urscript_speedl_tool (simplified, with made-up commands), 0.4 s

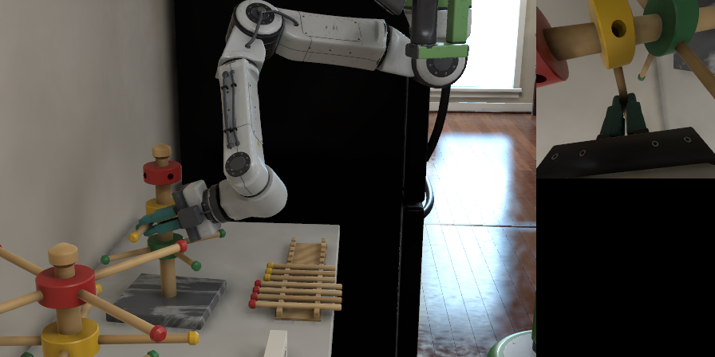R -221 467 1317, -92 34 19, 33 94 -8, 11. Base. Camera 671, 0 28 96, 100 1 0

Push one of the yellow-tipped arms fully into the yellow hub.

speedl(in_tool([0.006, -0.005, 0.002, -1.03, 0.00, -0.02]), a=5)
rq_move(255)
set_base([0.000, 0.000, 0.002])
